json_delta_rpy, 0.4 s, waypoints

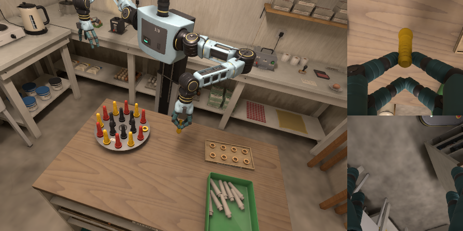R 310 -359 268, 0 0 -100, 0 100 0, 112, tips 19 -66 131, 19 66 131, -19 66 131, -19 -66 131. L 354 435 176, 14 11 -99, -59 80 0, 9, tips 19 12 129, 19 -13 129, -19 -5 127, -19 5 127. Base. Camera 892 738 829, -60 -39 -70, -64 76 13

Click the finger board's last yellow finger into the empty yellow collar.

{"right": {"position": {"x": 0.3, "y": 0.0, "z": -0.2}}, "left": {"position": {"x": 71.5, "y": -150.3, "z": -1.8}, "rotation": {"roll": -0.1, "pitch": -0.1, "yaw": -10.6}, "grip": 0.00, "thumb": {"thumb_x": -0.1, "thumb_y": -23.7, "thumb_z": -12.9}, "index": {"index_x": 0.0, "index_y": 34.9, "index_z": -24.0}, "middle": {"middle_x": 0.0, "middle_y": 26.8, "middle_z": -19.9}, "ring": {"ring_x": 0.0, "ring_y": -26.9, "ring_z": -20.0}}, "base": {"forward": 0.0, "left": -0.2, "turn_left": 0.0}}
